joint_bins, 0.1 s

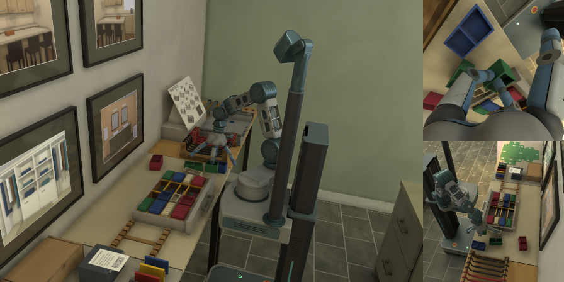R joints 116 -85 19 114 -14 48 -117, 312 -273 884, 6 16 -99, -11 98 15, 2, tips 0 -10 157, 115 0 145, 0 11 158, -116 0 145. Torso joints 564. Base. Camera -83 1344 1749, 22 -88 -41, -96 -28 7

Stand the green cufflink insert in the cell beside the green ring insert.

123 125 124 126 126 134 124 1 128 128 128 128 128 128 128 128 128 128 128 128 128 128 128 128
